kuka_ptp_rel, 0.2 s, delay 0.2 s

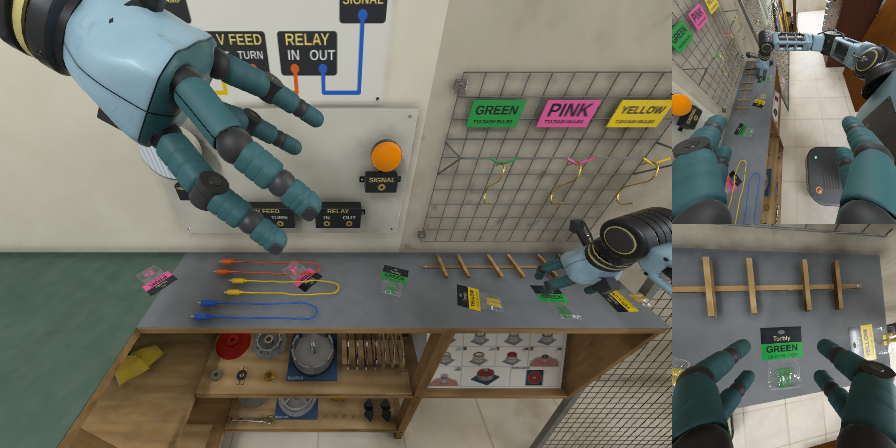R joints 29 72 -21 95 59 -83 105, 517 -506 66, 34 -21 -92, -9 -98 19, 66, tips 19 -41 131, 19 41 131, -19 41 131, -19 -41 131. L joints 94 38 -36 112 -62 88 -93, 333 33 429, 8 -77 -63, -100 -2 -9, 112, tips 19 66 131, 19 -66 131, -19 -66 131, -19 66 131. Torso joints 622. Base. Head 0 37. Camera 140 -1 516, 80 0 -61, 0 -100 0

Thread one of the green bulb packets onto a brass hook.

R: PTP_REL {A1 6.05, A2 -4.96, A3 -2.31, A4 -7.30, A5 -0.24, A6 -4.97, A7 -4.82}
R: GRIP(65.8)
L: PTP_REL {A1 -0.02, A2 -0.02, A3 -0.03, A4 -0.06, A5 -0.03, A6 0.00, A7 -0.06}
